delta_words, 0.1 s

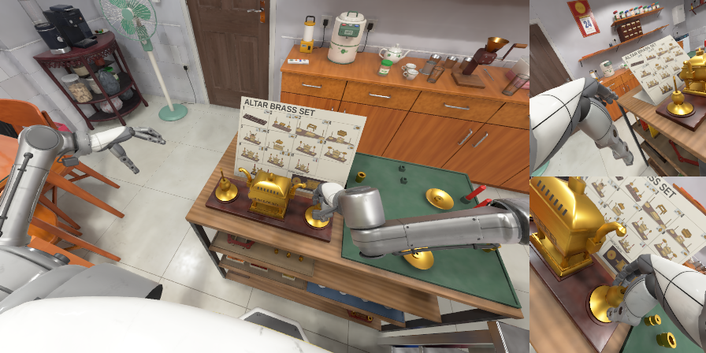R 177 580 336, -3 100 0, -4 -1 100, 44, tips 14 20 134, 26 80 135, 7 81 135, -11 45 63. L -373 476 474, 44 89 12, -55 38 -75, 104, tips 9 10 133, 25 -112 135, 6 -113 135, -11 -113 131. Base. Camera 653, 0 78 63, 100 0 0

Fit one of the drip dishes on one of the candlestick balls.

R right 0 open 3t500499500i500502500m500503500r500499507 L right 0
